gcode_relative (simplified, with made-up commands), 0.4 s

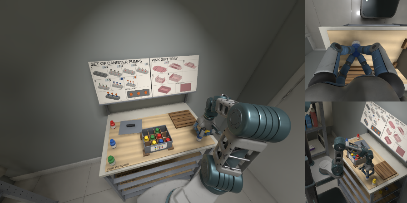R 377 -288 96, 0 0 -100, 70 72 0, 17, tips 0 -18 156, 18 0 156, 0 18 156, -18 0 156. Base. Camera 25 143 705, 78 -18 -60, -22 -97 0

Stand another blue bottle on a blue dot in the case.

G91 G1 X2.9 Y13.6 Z74.2 A0.0 B0.0 C0.0 S2.3
M100 (thumb) 0.0 1.3 -1.3
M100 (index) -2.2 0.0 -2.1
M100 (middle) 0.0 -1.6 -1.6
M100 (ring) 1.6 0.0 -1.6
